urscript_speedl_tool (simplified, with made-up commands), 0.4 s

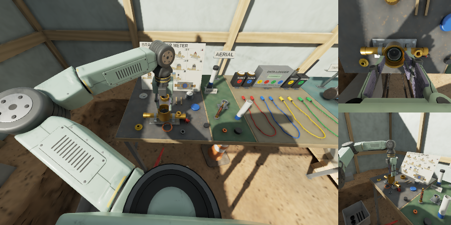R -25 405 394, 0 100 0, 100 0 -3, 47. Camera 521, 0 76 65, 100 0 0

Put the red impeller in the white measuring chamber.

speedl(in_tool([-0.005, 0.039, -0.021, 0.00, 0.00, 0.64]), a=5)
rq_move(210)
